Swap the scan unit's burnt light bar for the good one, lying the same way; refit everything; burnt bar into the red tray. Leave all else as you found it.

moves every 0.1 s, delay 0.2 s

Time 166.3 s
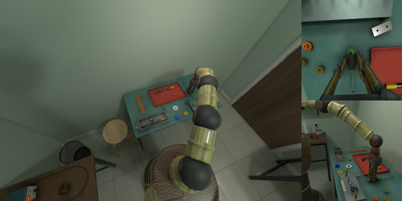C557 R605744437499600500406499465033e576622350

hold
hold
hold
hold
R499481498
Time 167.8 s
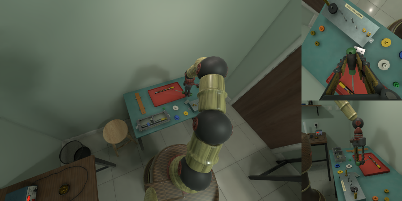C557 R586720411524597509462518409033e558580333

R464485453490463483500
R470487460490468485500
R477490469492476489500
R488494483495487494500
hold
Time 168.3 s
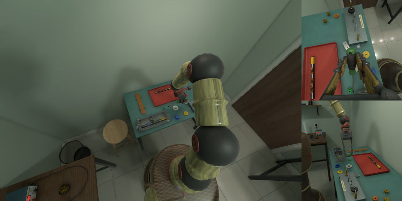C557 R570713389542589516528504404033e542567318

R502500499499500500500
hold
R501501499
R501512499
R501524498
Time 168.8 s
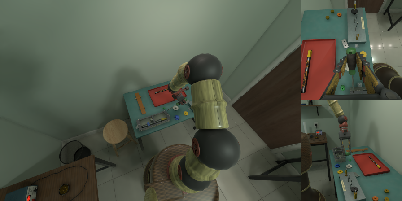C557 R567713386544588516535500406033e539565315

R495518495499500502500
R485501494499500504500
R477484491498500507500
R473478488497500510500
R473475488496500512500
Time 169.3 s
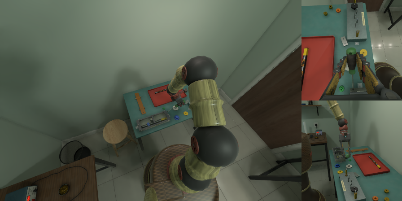C557 R564719384543589516535500406033e537569317

R473478488494500514500
R472482488493500516500
R471485488493500517500
R469489487493500518500
R469493487493500518500
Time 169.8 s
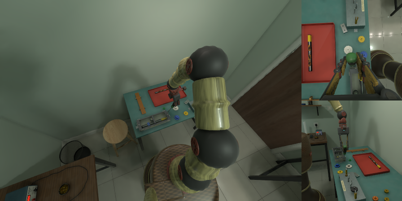C557 R550709379522597508535500406032e538557312

R475500490495500514500
R483504494497500509500
R492503496
R497503497
hold
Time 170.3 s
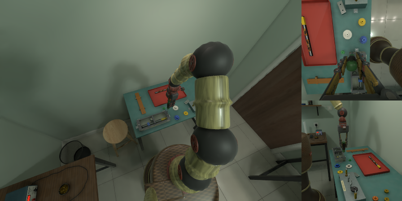C557 R538707376502600500535500406032e539554312

hold
R503496499499497502500
R507488502499490502500
R508480507499476501500
R508476509500463500500
R507476511500455500500
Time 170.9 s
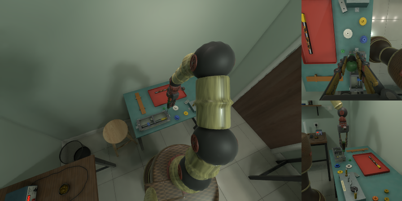C557 R539705375500600500541500409031e541554311

R506477511499454501500
R505480511499458501500
R505483508499466501500
R503489504500480501500
R501495501500492500500
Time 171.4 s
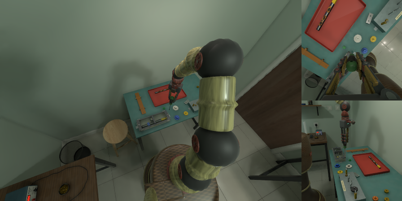C557 R542695381499600499591500459031e542551309

hold
hold
hold
hold
R502498498
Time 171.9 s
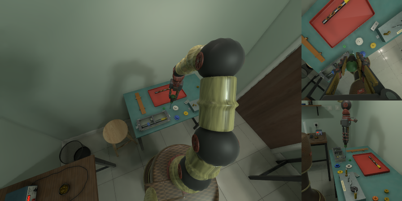C557 R543692383500600498597500476031e542550308

R502499499
hold
hold
hold
R497494487
R493490474501500501500
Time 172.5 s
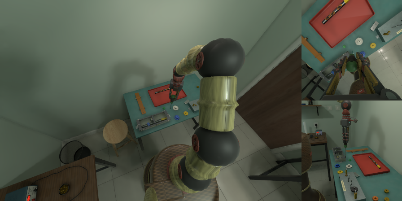C557 R543693383500600498597500476031e542550309

R490486463502500501500
R489487459502500501500
R491498468
R494509480
R498511492
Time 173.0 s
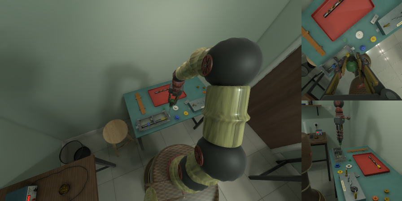C557 R539688368499600501597502476031e541544297

hold
hold
hold
hold
hold
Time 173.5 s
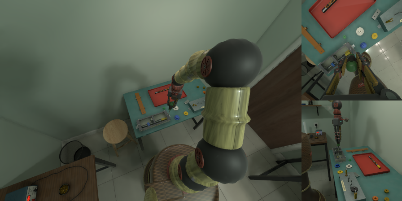C557 R538692365498600500597502476031e541544295

R497501505
R494503509
R495504507
R498504502501500500500
R500506498
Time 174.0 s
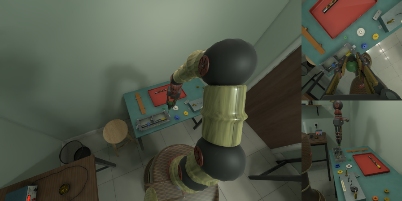C557 R536693367499600500597501476031e540545298

R501507498
hold
R501501499
hold
hold
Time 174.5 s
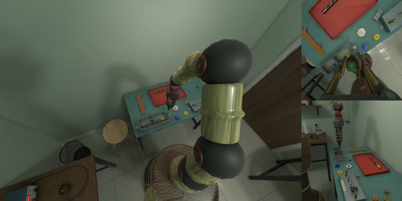C557 R536696368499600501597502475031e540546300

R502501498500523500500
R504501497500548500500
R504501496501561500500
R504501495501562500500
R502501494500562500500
R502501495500562500500
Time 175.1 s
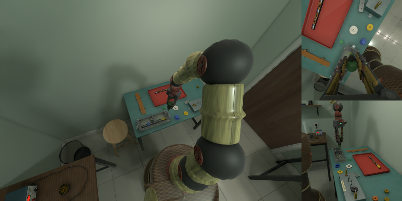C557 R537696367499600501571502429031e540546299

R500501494500562500500
R500501494500562500500
R499501494501562500500
R498501495501562501500
R497501496501562500500
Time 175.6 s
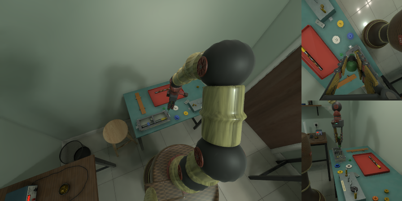C557 R537696365502600501470502405031e539546298

R497501497500562501500
R496501498501563501500
R496501498501563501500
R496501499501562500500
R497501501501562500500
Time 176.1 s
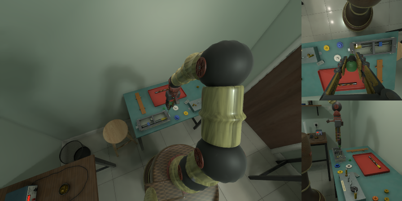C557 R536696364502600499401502483031e539546298

R497501502501562500500
R498501502501562500500
R499501502502562500500
R499501503502563500500
R500501503501563500500
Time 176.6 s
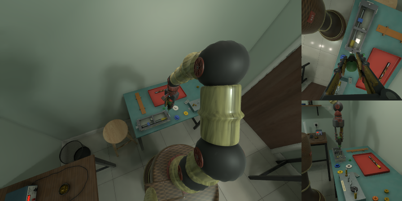C557 R534696365501600497440502580031e538547299

R501501504501562500500
R502501503501562500500
R503501503501562499500
R504501502501562499500
R505500501501558500500
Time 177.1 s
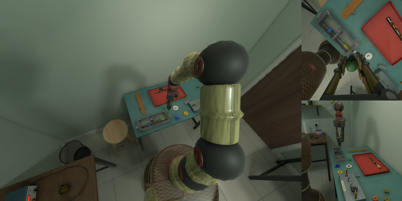C557 R533696367499600498544502590031e539547300

R504497500501538500500
R502494499501512500500
R499494498500479500500
R497496497500454500500
R497498496500441500500
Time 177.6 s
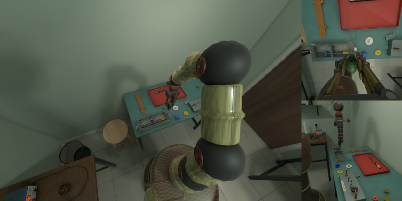C557 R535695367498600500594502535031e539547299

R498498495500438500500
R499498495500438500500
R500498495499438501500
R501498495499438501500
R502498495500438501500
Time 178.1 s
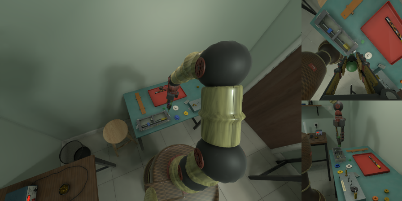C557 R533695366499600499524501597031e538546298

R503498494500438500500
R504498495500438500500
R504499496499438500500
R505499497499438500500
R505499498500438500500
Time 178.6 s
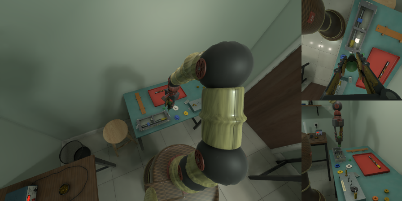C557 R534695364501600499424501565031e538546297

R506498499500438501500
R506497500500438501500
R505497502500438500500
R504498503500438500500
R503499503500438500500
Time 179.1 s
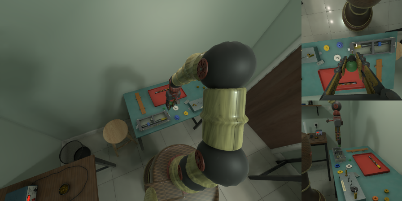C557 R536695363501600500407501462031e539545296

R503499503500438500500
R502498503500438500500
R501498503500438501500
R500499503500442501500
R500502502500463500500
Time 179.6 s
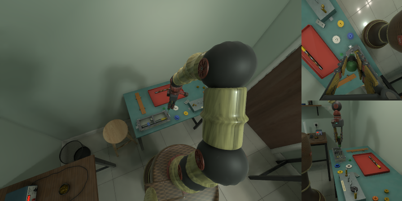C557 R538695365501600501492501400031e540546297

R500505500500489500500
R501504497500521500500
R502501495501542500500
R501501496501535500500
R501501498500516500500
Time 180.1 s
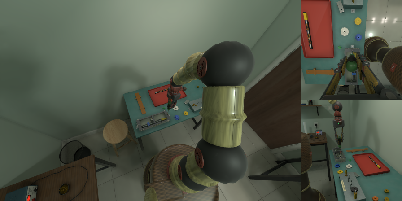C557 R537696366500600501534501406031e540547298

hold
hold
R500501497501525500500
R500501495501550500500
R499501494501562500500
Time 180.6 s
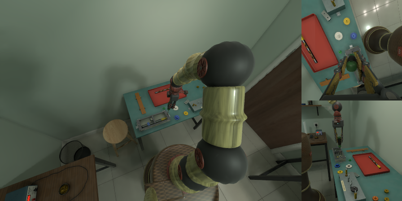C557 R538696366501600501504501400031e540546298

R498501495501562500500
R497501496501563500500
R497501497501563501500
R497501498501563501500
R496501498501563501500
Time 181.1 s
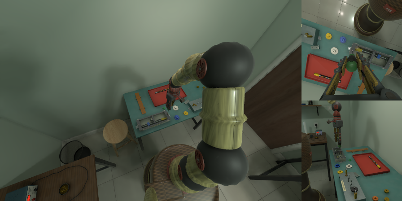C557 R537696364502600500419502441031e539546298

R496501499501563500500
R496501500502563500500
R497501501501563500500
R498501502501563500500
R498501503501563500500
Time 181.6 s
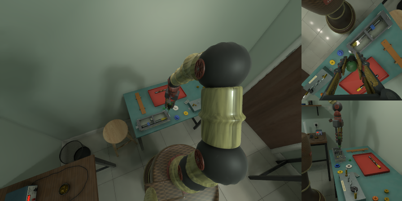C557 R534696364501600498411502546031e538547298

R499501503502563500500
R500501503502563500500
R501501503502563500500
R502501503501563500500
R503501503501563500500
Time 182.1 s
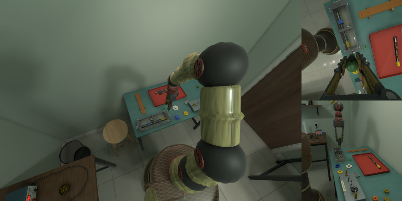C557 R533696366499600498500502600031e538548299

R504501502501564500500
R504500501501560499500
R503498500501539500500
R501495499501512500500
R499494498500479500500
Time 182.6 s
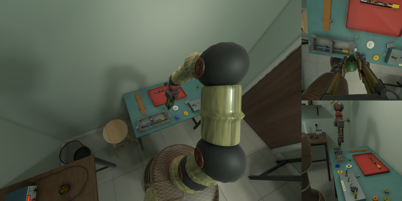C557 R534696368498600500589502546031e539548300

R497495497500453500500
R497498496500441500500
R499498495500438500500
R500498495499438501500
R500498494499438501500
